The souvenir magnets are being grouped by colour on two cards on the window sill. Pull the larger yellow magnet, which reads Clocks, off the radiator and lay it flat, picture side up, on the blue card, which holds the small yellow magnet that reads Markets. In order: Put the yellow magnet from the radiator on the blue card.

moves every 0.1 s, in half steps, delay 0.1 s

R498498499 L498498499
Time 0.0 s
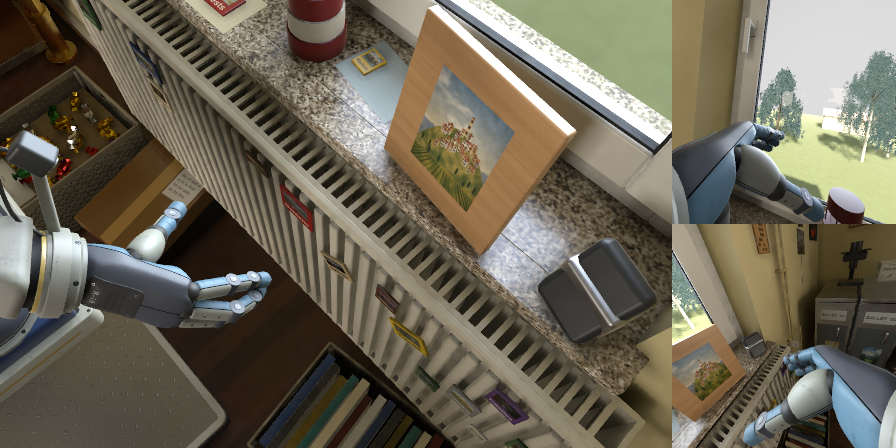C564 R472610302545559567575515436081t513490603i518589604m503590605r489590602e360547310 L429577422591539511497534406081t513510603i518411604m503411605r489410602e323546346

Rm500499500
Ri498500500m500484499r500491501
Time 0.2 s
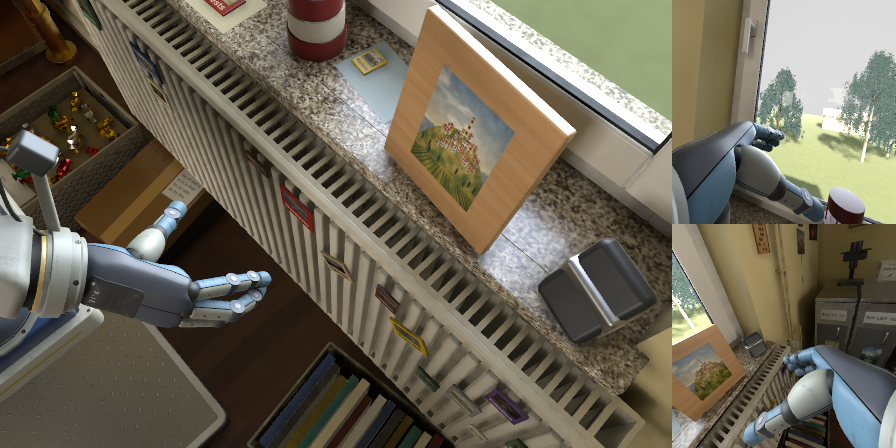C564 R472609302545559567575516436081t513490603i518589604m503590605r489590602e360547310 L429577422591539511497534406081t513510603i518411604m503411605r489410602e323546346

Ri496500500m500463488r500464495
Ri496500500m501452468r502446473
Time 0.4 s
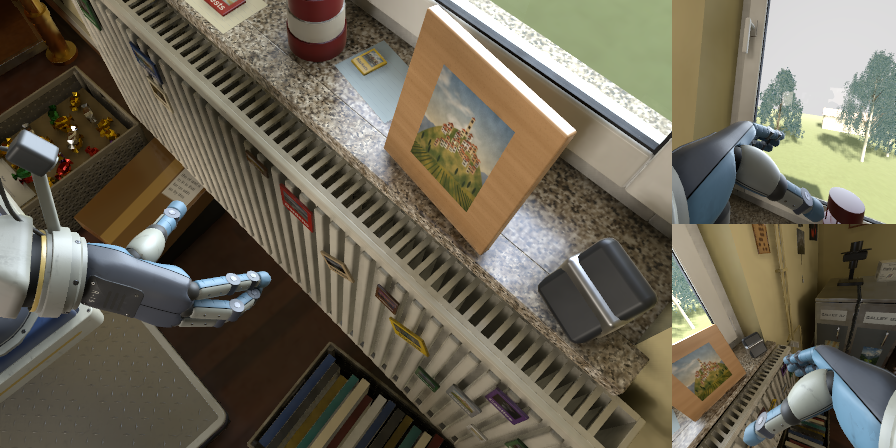C564 R472609302545559567575516436081t513490603i517589604m503581605r489585603e359547310 L429577422591539511497534406081t513510603i518411604m503411605r489410602e323546346

Ri497500500m502463463r502455456
Rm502483472r502479460
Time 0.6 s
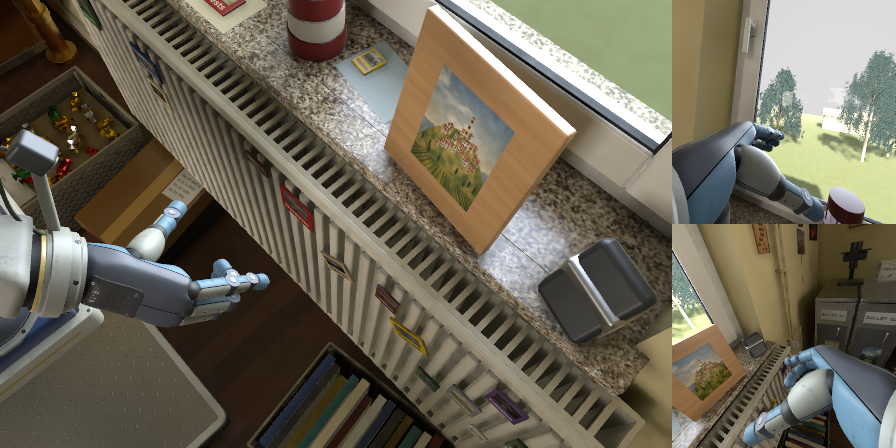C564 R472609302545559567575516436065t513490603i514589604m504546586r490544589e359547310 L429577422591539511497534406081t513510603i518411604m503411605r489410602e323546346

hold
Rm500498494
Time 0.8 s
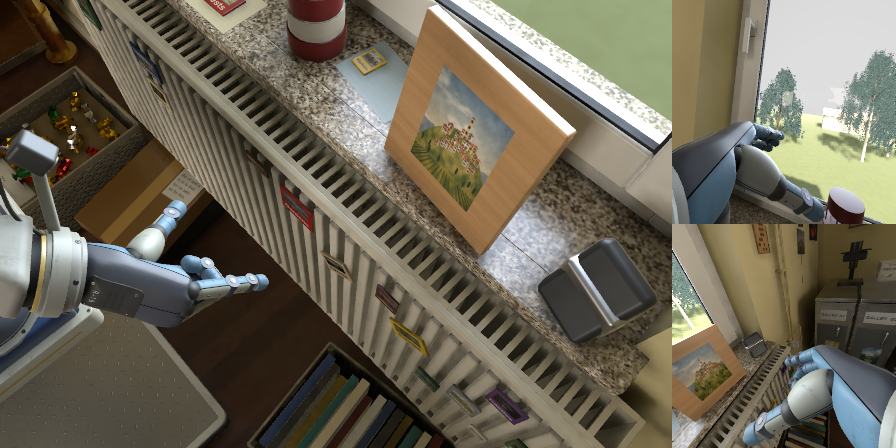C564 R472609302545559567575515436061t513490603i513589604m505537568r491533560e359547310 L429577422591539511497534406081t513510603i518411604m503411605r489410602e323546346

Rt500501500i500499500m500500496r500500497
R508514496503502503500t500508501i499491500
